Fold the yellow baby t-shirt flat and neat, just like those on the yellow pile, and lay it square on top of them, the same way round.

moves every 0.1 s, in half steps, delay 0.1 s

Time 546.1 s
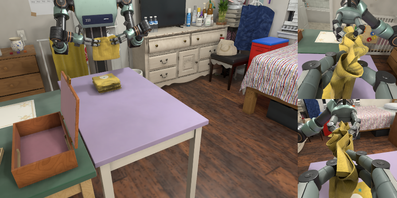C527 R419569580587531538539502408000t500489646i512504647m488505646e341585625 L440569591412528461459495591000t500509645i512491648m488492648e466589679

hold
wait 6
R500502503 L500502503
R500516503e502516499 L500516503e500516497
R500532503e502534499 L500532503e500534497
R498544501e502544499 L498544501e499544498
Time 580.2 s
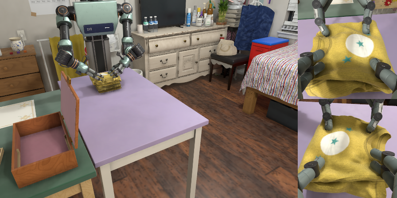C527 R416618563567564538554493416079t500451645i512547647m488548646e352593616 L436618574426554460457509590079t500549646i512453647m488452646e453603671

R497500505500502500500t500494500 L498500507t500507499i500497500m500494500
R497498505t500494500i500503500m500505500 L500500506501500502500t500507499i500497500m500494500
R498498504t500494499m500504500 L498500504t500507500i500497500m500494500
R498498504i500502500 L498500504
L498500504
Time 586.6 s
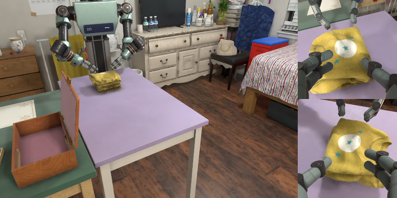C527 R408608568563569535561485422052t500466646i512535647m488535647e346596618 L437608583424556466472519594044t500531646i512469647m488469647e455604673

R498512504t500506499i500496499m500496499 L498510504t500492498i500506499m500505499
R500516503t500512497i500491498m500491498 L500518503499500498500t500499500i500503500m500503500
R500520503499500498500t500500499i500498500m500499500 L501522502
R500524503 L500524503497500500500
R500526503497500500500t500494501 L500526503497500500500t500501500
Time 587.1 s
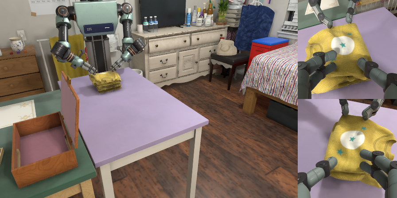C527 R407613568563569535561484422038t500473644i512528646m488528646e345597620 L437613583424556466473521594036t500527646i512474647m488474647e454605675

R500524503t500497501m500501500 L500524503496500498500
R500522503499500498500i500501500 L500524503
R500518503499500498500 L500520503
R498516501 L501516502
R500516500t500498501 L503516500
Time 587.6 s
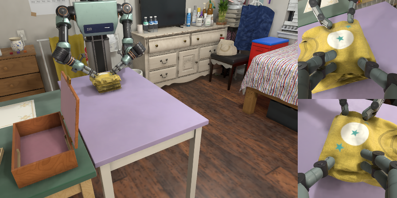C527 R407618569564569534561482423043t500471645i512530647m488530646e345598621 L437618584424555465473523593034t500526645i512474647m488474647e454606676

Rt500497501 L503514497t500502501
hold
Rt500501500m500501501 L503514495500500497500
Rt500502500
Rm500503501 Lm500498501
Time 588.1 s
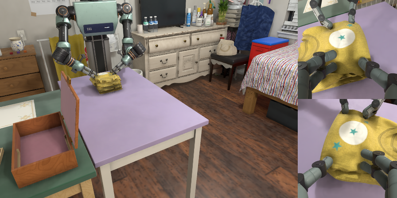C527 R407619569563569534561482423046t500466646i512530647m488528646e345598621 L437618584424555465474523594036t500528645i512474647m488475646e454606676

Rt500502500
Rt500502500m500507502 Lt500498500
Rt500502500m500508502
Rm500509502 Lm500497501
Rt500502500m500510503 Lt500497500
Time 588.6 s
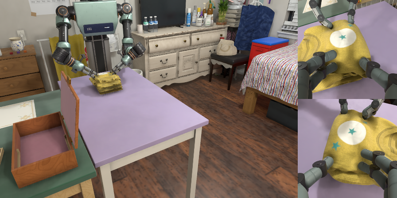C527 R407619569564569533561481423044t500468646i512530647m488527646e345599621 L436618584424555465474523594037t500528646i512474647m488475647e454606676

R502506499t500502500m500509502 L502510496m500497500
R503498497m500510502 L502502496
R503486497m500510502 L502490496503498500500
R503474497 L502476496t500498500m500497501
R501462502504500502500t500500499 L500464500501500502500
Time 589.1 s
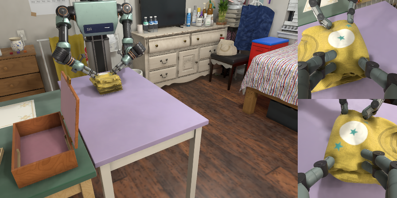C527 R407617568564569534561482423046t500470646i512530647m488535648e345598621 L437617583425556465473522594036t500527646i512474647m488473646e454605675

R498456504t500499500m500497500 L498458504m500500501
R498458504501500502500m500494499 L500458506501500502500t500501500m500502500
R498466504 L500464503503500500500
R501474502m500496499 L500474503m500502499
L498486501
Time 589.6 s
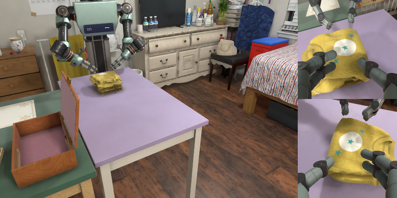C527 R407608568563570535561484422045t500469646i512530647m488532647e346596618 L437608584424556466473520594036t500527646i512474647m488473647e454604672

R500494503
L500498503
hold
R498500501503502500500m500499500 L501498502501498502500
R499496496510512505500 L506496500512490505500
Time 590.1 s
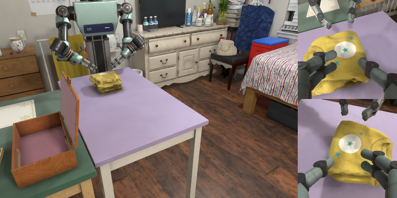C527 R407606568563569535561485422045t500469646i512530647m488531647e346595617 L437606583424556466472520594036t500527646i512474647m488474646e454603672

R499492490518522508500i500499500 L509492498522482507500t500501500i500499500m500499500
R498492489522526510500 L511490498526478509500
R497492490522526510500t500501500m500499500 L513492497529476509500
R498492491521526509500 L513494497529476509500
R499494490521526509500i500499500m500499500 L510494497528478508500
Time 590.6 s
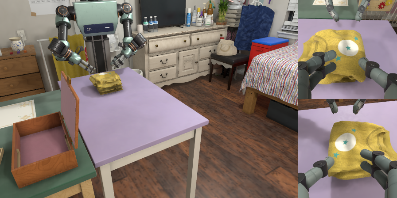C527 R407605565565568534542506409044t500469646i512530647m488530647e345594615 L440605582426558465453493588037t500528646i512473647m488473646e457602671

R499494490522526510500 L510494497528478508500
R499496490522526510500t500501500m500499500 L510494497526476509500
R499498490522526510500 L510496497526476509500
R499496490521526509500t500501500i500499500m500499500 L510496497528478508500t500501500i500499500m500499500
R499496490521526509500 L510496497528478508500
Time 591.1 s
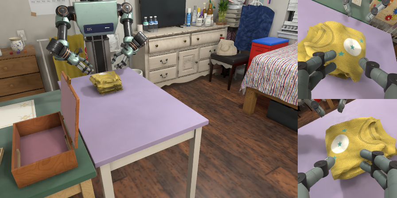C527 R407604562567567532517528406042t500470646i512529647m488529647e344592614 L443604581429562466437467571038t500528646i512473647m488473646e458601669

R499498490521526509500t500501500m500499500 L509498495526476509500
R501498489522526510500 L509498495529476509500
R501498489522526510500 L509498495528478508500
R502498490521526509500 L510498494526478509500
R502498490521524509500 L510500494526478509500
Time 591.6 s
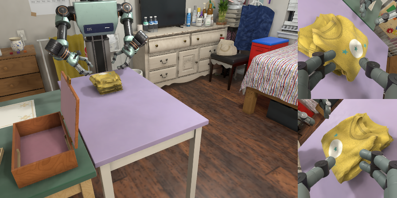C527 R407604558568567529490548413040t500471646i512528647m488528647e344591613 L446604579431565467428446544039t500529646i512473647m488473646e460599666

R502500487521524509500 L510500494525478508500
R502502487521524509500 L511500491526478506500
R502504487521524509500 L512502490525478508500
R504504486519524510500 L511504491525478508500m500499500
R505506488519524510500 L511506491526478509500
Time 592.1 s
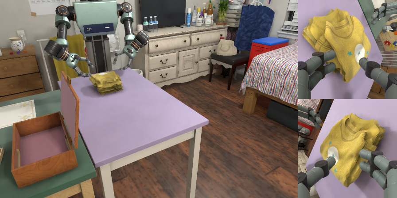C527 R408605554569567527467562429040t500471646i512528647m488528647e345589611 L449605576433568469427433514039t500529646i512472647m488472646e462596663

R505506488519524507500 L509506492526478509500
R504506489521524509500 L509508492525478508500
R502508490519524510500 L509508492525480508500
R503508492519526510500 L508508493525480508500
R503510495521524509500t500499500m500501500 L505508496525478508500t500502500i500498500m500499500
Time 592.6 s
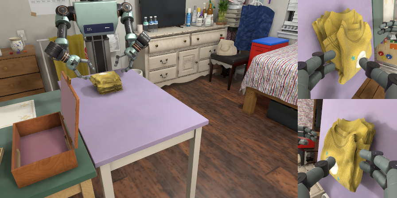C527 R409608550569569524447570452040t500471646i512528647m488528647e347588610 L451608573433569473433428482040t500529646i512472647m488472646e464593660

R502508499518520506500 L502510499521482509500
R500508500513516502500t500497500i500502500m500502500 L501510502515486508500t500503500i500497500m500497500
R498512501509510498500 L501512502507492508500
R500514503506502495500t500497500i500504500m500503500 L500516503498498507500t500503500i500496500m500496500
R500516503505500493500 L500518503495500507500t500503500
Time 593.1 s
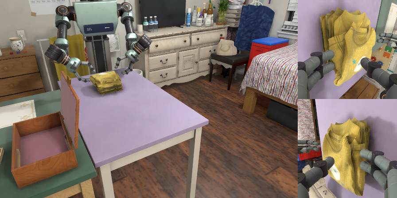C527 R409612549571566524442574467045t500468646i512530647m488530647e346589611 L451612572431567473441426467046t500532646i512469647m488469647e465593661

R501514502503500492500t500497500i500504500m500504500 L498520501497500508500t500503500i500496500m500497500
R500518503503500492500t500497500 L497520500497500508500t500504500i500497500m500497500
R500516503503500492500t500496500i500503500m500504500 L498520501495500507500i500497500m500497500
R500516503503500492500i500503500 L498518501494500508500t500504500i500496500m500496500
R501514504505500490500t500497500m500503500 L498516501494500508500t500503500m500496500
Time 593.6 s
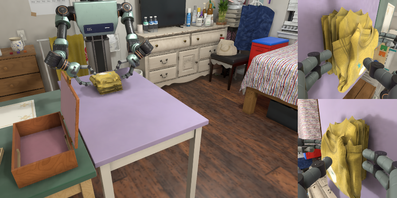C527 R409616549576559526448580470053t500464646i512534647m488535647e345589611 L451617572426561471447421470055t500537646i512465647m488465646e466595663

R503512503505500493500 L497514500495500507500t500503500
R503508503503500495500t500501500i500499500m500499500 L496510501497500505500t500499500i500501500m500501500
R504506505502500496500t500506499i500496499m500495499 L496508501
R505506506t500503500i500497500m500496500 L494506500t500496500i500504500m500504500
R507504508500500497500t500505499i500496499m500496499 L493504498t500493499i500505499m500505500
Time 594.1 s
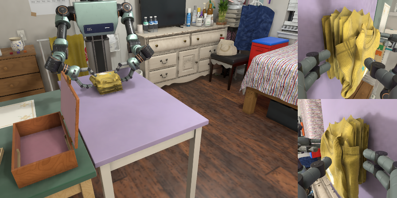C527 R410619550579555528452583473049t500467645i512533646m488533646e345589611 L450621571424557469450418472055t500537646i512464647m488464646e466596664

R508504509t500513497i500490498m500490498 L492502497t500497500i500504500m500503500
R509502508503500497500t500501500i500499500m500499500 L490502498498500501500t500494499i500505499m500504499
R508500506t500510498i500493499m500492499 L490500498t500487497i500511498m500510498
R504498505t500512498i500490499m500490499 L494500500t500497500i500502500m500503500
Rt500511498i500491499m500491499 Lt500503501i500498501m500499501
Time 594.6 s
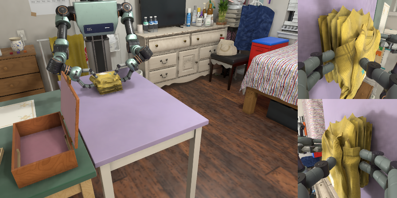C527 R412620551580553529453585474030t500477643i512525645m488524645e346590612 L448622570423556469450418473035t500525644i512474645m488473645e465596663

R500498503t500505500 Li500495501
Rm500497500
Rt500498502i500499501m500499501
Rt500499501 Lt500498500i500502500m500502500
R501496502495500507500t500508498i500493499m500493499 L498496501503500497500t500494499i500504499m500504499
R503494503490500516500t500518492i500485495m500485495 L498494501505498493500t500487497i500510498m500510498
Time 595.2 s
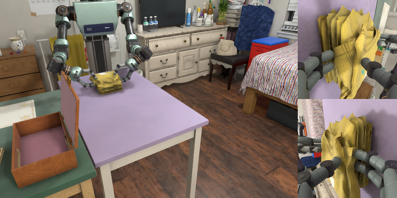C527 R412620551579554529453584474021t500481644i512519645m488519646e346590612 L448622570424557469450418472044t500531646i512470647m488470647e465595663

R502494506489500518500t500523489i500482493m500482493 L498492501505498490500t500478493i500517496m500517496
R502496506492500512500t500516493i500486496m500486495 L498494501505500488500t500474490i500521494m500521494
R503496503495500510500t500508497i500492498m500492497 L497494500507500486500t500480492i500518495m500518495
R501496502495500510500t500504500i500495500m500494499 L494494500508500485500t500491498i500511498m500510498
R503494503495500510500t500503500i500496499m500495499 L494492500510502484500t500501503i500506500m500502501
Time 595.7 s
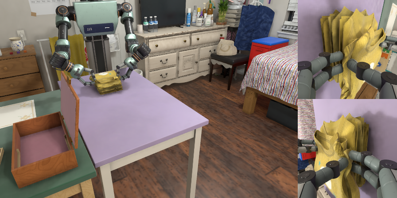C527 R412620551571566524442575468000t500493641i512510644m488511644e348591613 L448621570431566472442426467000t500505638i512487643m488490642e462594661

R504496505495500510500t500502500i500497499 L494492500510502484500t500503504i500503501m500499502
R505496506494500508500t500502500i500497499m500496499 L494494500507500486500t500505503i500500501m500497502
R504496505497500505500i500497500 L496496501t500507504i500496503m500496503
R504496505498500504500t500504499i500495499m500494499 L496498501502500496500t500509504i500495503m500495503
R505498503498500504500t500506498i500494498m500493498 L496498501t500505503i500497502m500497502
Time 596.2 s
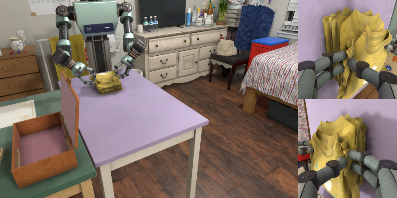C527 R413620552566572521437569465001t500492642i512510645m488511645e350592614 L447620570438575477434434463006t500511643i512489644m488488645e459592658

R505498503498500504500t500511495i500490496m500488496 L496500501503500497500t500499500i500499501m500501500
R507496505497500503500t500512494i500489496m500487495 L496500501505500496500t500489496i500505499m500508497
R507496505495500504500t500515492i500486494m500484493 L493500501503502495500t500481491i500512496m500515494
R505498506497500505500t500516491i500486493m500483492 L493500501503502495500t500478488i500517493m500518492
R507498508497500505500t500518490i500484493m500481492 L492498499503500495500t500482490i500517493m500515493
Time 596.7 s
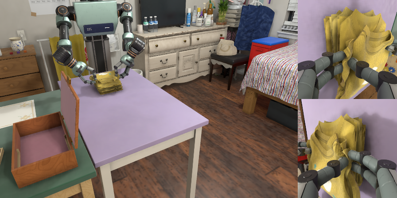C527 R413620552563575519433565463000t500494642i512509645m488511645e352592615 L447620569442579479431439461000t500506642i512489644m488491644e457590656

R505498506495500507500t500519489i500484492m500481491 L493498501505500493500i500516493m500515493
L497498503503500495500m500515493
R503498503500500503500i500483492 Lt500483490m500516493
L501498502
hold
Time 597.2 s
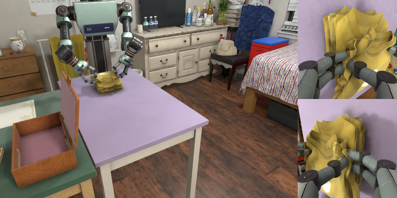C527 R414619552560578517431561461000t500494642i512509645m488509645e354592615 L445619569445582481429443460000t500505642i512492644m488492644e456590655

Li500515493
Lt500482490
hold
R501496502 L500496503
R501494502 L498494501
R501492502 L500492500m500517492
R500490500 L500490500i500516493
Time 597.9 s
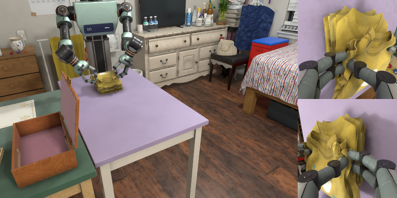C527 R414619552560578517431561461000t500494642i512508645m488509645e354592615 L445619569445582481429443460000t500505642i512492644m488492645e456589655

R502490499 L502490499
R503492497 L502492499
R505494496 L504494499t500481489
R505496493 L506498498i500516492
R506498492 L508498493
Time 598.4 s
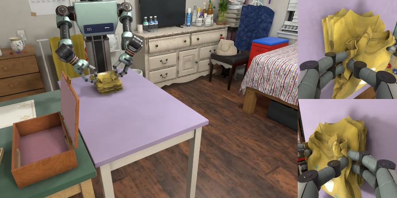C527 R415617551560578517431561461000t500494642i512508645m488509645e355590614 L446617568445582481429443460000t500505642i512493645m488492645e457588654

R506498492 L509498492
R508496491 L508498493
R508498493 L506498495
R506498495 L505498496
R503500495 L505498496
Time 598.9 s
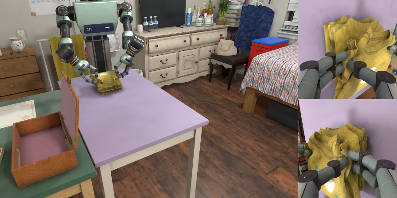C527 R417618548560578517431561461000t500494642i512508645m488509645e356588612 L448618566445582481429443460000t500505642i512493645m488492645e459586652

R505500496 L503500497
R503502497 L504502499
R502502499 L503502500
R500502500 L501502502
hold
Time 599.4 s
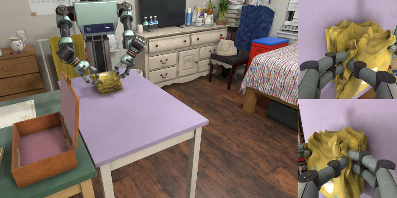C527 R418618547560578517431561461000t500494642i512508645m488509645e357587611 L449618565445582481429443460000t500505642i512493645m488492645e460585651

hold
R500498503503500495500 L501498502495500507500
R498498501505500488500t500516491i500486493m500484493 L503498503492500515500t500483490i500514493m500515493
R497498503508500485500t500512494i500490495m500488495 L504498505490500519500t500488494i500510495m500511495
R497498503508500485500t500510495i500491496m500490496 L502496506489500518500t500499500i500501499m500502499
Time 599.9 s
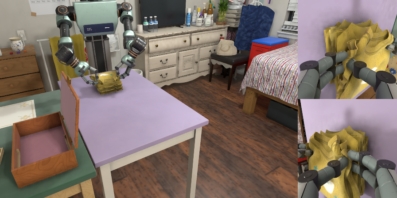C527 R418619547564574519435566463000t500493642i512508645m488509645e355587610 L449619565440577478433436462000t500505642i512493645m488492645e462587653

R497496503508500485500t500506498i500494498m500493498 L504496505489500518500t500507503i500495502m500496502
R494494502507500486500t500498501i500501500m500500499 L504496505490500519500t500510503i500493502m500493502
R496494501507500486500t500492503i500506502m500504501 L504496505490500519500t500511503i500493502m500493502
R496496501507500486500t500490503i500508502m500507501 L504496505490500516500t500507501m500494500
R494494500505500490500t500489502i500509501m500508501 L505496506492500512500t500504500i500496500
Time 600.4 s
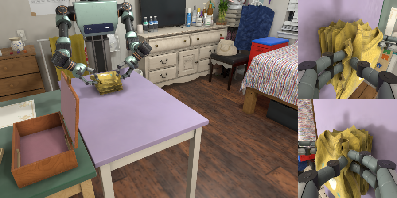C527 R417618547573563525444577469005t500489645i512511646m488511646e351586609 L450618565428563471445423469012t500515646i512486647m488486647e467590657

R494494500503500495500t500494500i500505500m500505500 L505496506494500508500t500503500i500496500m500497500
R493494498t500496500i500504500m500504500 L505494506t500503500m500497500
R490494498t500497500i500503500m500503500 L507494508500500503500t500504500i500496500m500496500
R490492498t500496500i500504500m500504500 L507494508i500496500m500496500
R489492496i500504500m500504500 L509494508498500501500t500503500m500496500
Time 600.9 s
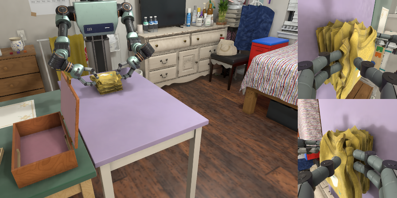C527 R415617546575560526447579470022t500480646i512519647m488519646e350584607 L452617566424558469449419472022t500520646i512481647m488481647e469591659

R489492496t500496500i500505500m500505500 L509492508498500501500t500503500i500496500m500496500
R489492496t500497500 L509490508500500503500t500504500i500496500m500496500
R490490498t500495500i500505500m500505500 L508490506t500504500i500496500m500496500
R492490499 L508490506498500501500
R494488502500500503500 L507488508499500498500
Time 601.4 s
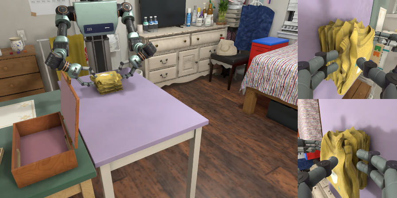C527 R412615544575560526447579470034t500474646i512525647m488525646e349583606 L454615567424556469451418472032t500525646i512476647m488476647e470591660

R495484504497500505500t500499500i500501500m500501500 L505486509503500495500
R497482505497500505500t500501500 L502482509505500493500
R494480508497500505500i500499500 L501480510503500492500
R492478509497500505500m500499500 L499478511503500492500
R492476509497500505500t500501500 L498474513505500493500
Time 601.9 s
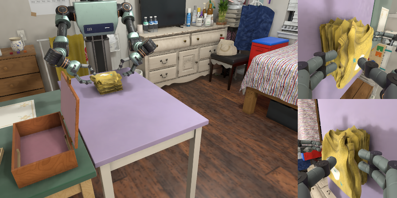C527 R411611545573564524443576468036t500473646i512526647m488526646e348584607 L455611569427561470446421470034t500526646i512475647m488475647e470591660

R494472511i500499500 L496472514505502493500
R492470512498500504500t500501500 L496470514505502490500t500499500i500501500m500501500
R492470512497500505500i500499500m500499500 L495468515505500490500
R492472512497498505500 L495470515505500493500
R495480510 L496482511502500496500
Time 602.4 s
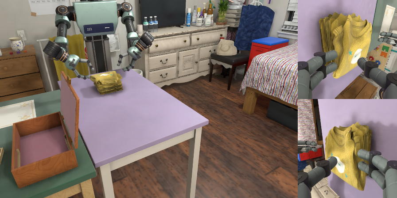C527 R409604547570568523440573466034t500474646i512525647m488525646e347585608 L454604573432568473440427467033t500526646i512475647m488475647e468591659

hold
L501498502
hold
hold
hold
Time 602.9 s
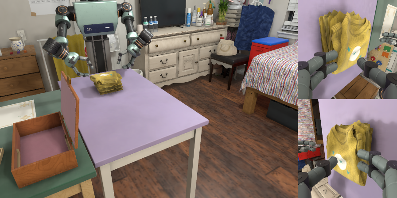C527 R408603548569569523440572466033t500474646i512525647m488525646e347585608 L454602573433569474439428466033t500525646i512476647m488476647e468591658

R497494503t500499500i500501500m500501500 L498494504t500502500i500498500m500499500
R496490501499502498500t500497500i500503500m500503500 L500490506498498501500t500503500i500497500m500497500
R494488502 L501488507t500503500
R493486504500500497500t500496500i500504500m500504500 L502488509497498500500t500503500i500497500m500496500
R493486504 L502486509496498501500t500503500i500497500m500497500
R491484502500502497500t500496500i500504500m500504500 L502486509496498501500t500503500i500496500m500496500
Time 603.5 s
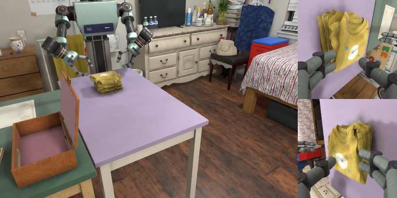C527 R407600548570568523441573466040t500471646i512528647m488528647e345585607 L454600574433568472440427467039t500529646i512473647m488472647e468592660

R490484503500502497500 L503484510496496501500t500504500i500496500m500496500
R490484506t500496500i500504500m500504500 L502482511496496501500
R490482506502500496500t500496500i500504500m500504500 L502482514496496501500t500505500i500495500m500496500
R490482506i500504500 L502484514496498501500
R488482508500502497500t500495500i500505500m500505500 L503482516496496501500t500506500i500494500m500494500
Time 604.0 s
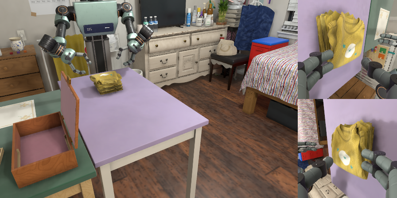C527 R404596548572565522442575467050t500466646i512533647m488533646e342585607 L455596577433566467442425468050t500534646i512467647m488467647e469594663

R487482509500502497500 L504482517496496501500t500503500i500497500m500496500
R485484510502502496500t500493500i500506500m500507500 L506482519496496501500t500506500i500494500m500493500
R488482510502502496500t500497500i500504500m500504500 L504482520495498504500t500503500i500496500m500496500
R488482510499502496500t500493500i500507500m500507500 L503484521497498503500t500508500i500492500m500493500
R486482512t500497500i500504500m500504500 L504484523498498501500t500504500i500496500m500497500
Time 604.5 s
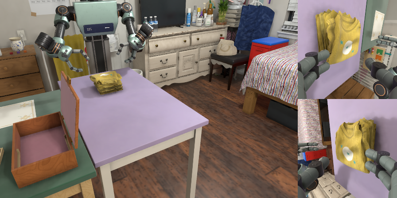C527 R401592550575563521444577469063t500459646i512539647m488540647e337587608 L456591581433564462444423469063t500540646i512461647m488460647e471597667

R483484514500502497500t500492500i500508500m500508500 L505482525497498503500t500508500i500492500m500492500
R483484517500502497500t500496500i500504500m500504500 L505484527t500504500i500496500m500496500
R483482517500502497500t500491500i500509500m500509500 L506484532497498500500t500509500i500491500m500491500
R482482518500502497500t500496500i500504500m500504500 L506484532496498501500t500504500i500496500m500496500
R481484521500502497500t500491500i500509500m500509500 L505484533t500509500i500491500m500491500
